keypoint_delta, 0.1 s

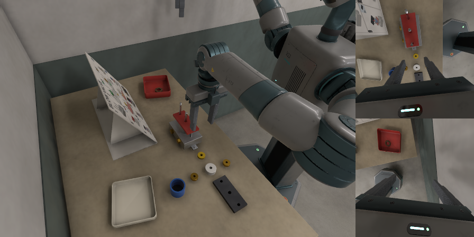R 16 347 1153, 0 100 0, -15 0 99, 128. L 98 520 496, -1 100 0, 88 1 47, 65. Base. Camera 694, 2 71 71, 100 -2 0

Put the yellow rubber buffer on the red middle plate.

R500500501 L512558481501499498501500498 B500500500
